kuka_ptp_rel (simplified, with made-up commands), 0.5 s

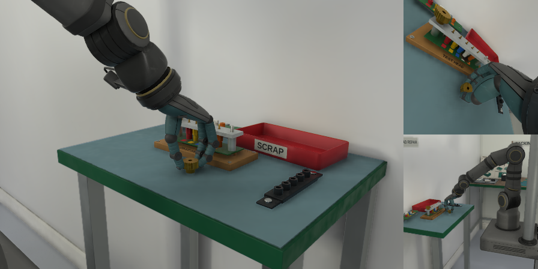R joints 43 -18 52 138 -14 21 44, 409 37 19, 0 0 -100, 94 -34 0, 19, tips 13 23 104, 20 54 105, 6 54 105. Torso joints 386. Base. Camera 39 -319 206, 72 64 -27, 67 -74 0

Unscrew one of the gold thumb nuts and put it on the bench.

PTP_REL {A1 0.22, A2 0.05, A3 0.20, A4 0.19, A5 -0.15, A6 -0.26, A7 0.16}
GRIP(18.4)
SET_thumb({thumb_x -1.2, thumb_y -14.3, thumb_z 3.9})
SET_index({index_x 0.7, index_y 8.5, index_z 2.2})
SET_middle({middle_x 0.6, middle_y 7.0, middle_z 2.3})
